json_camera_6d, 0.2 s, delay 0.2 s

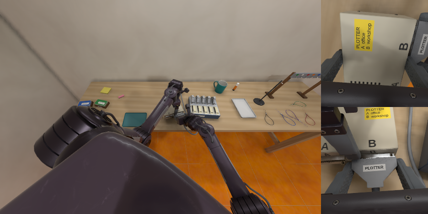R 142 65 770, -19 -10 98, 96 -24 17, 69. L 92 3 796, 0 62 79, 27 76 -59, 100. Camera 716, 0 -62 -79
{"right": {"position": [0.142, 0.065, 0.770], "rotation": [-0.220, -0.965, -0.143, 0.956, -0.243, 0.166], "gripper": 0.069}, "left": {"position": [0.092, 0.003, 0.796], "rotation": [0.964, -0.212, 0.163, 0.267, 0.759, -0.594], "gripper": 0.100}}

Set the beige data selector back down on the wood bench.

{"right": {"position": [0.140, 0.062, 0.771], "rotation": [-0.196, -0.969, -0.153, 0.963, -0.219, 0.155], "gripper": 0.059}, "left": {"position": [0.093, 0.005, 0.794], "rotation": [0.964, -0.209, 0.166, 0.267, 0.751, -0.604], "gripper": 0.090}}
